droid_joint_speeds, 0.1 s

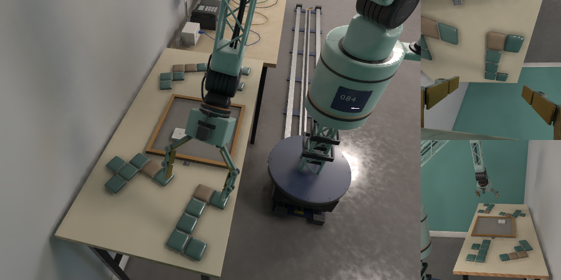R joints 46 49 122 -43 -31 11, 686 -502 142, 62 -12 -78, 20 98 0, 176. Torso joints 237. Base. Camera 1106 -345 915, -62 -15 -77, -23 97 -1

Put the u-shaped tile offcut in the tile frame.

[0.00, 0.15, -0.03, 0.12, -0.08, -0.14, 0.15, 0.000, 0.000, 0.000, 0.00]
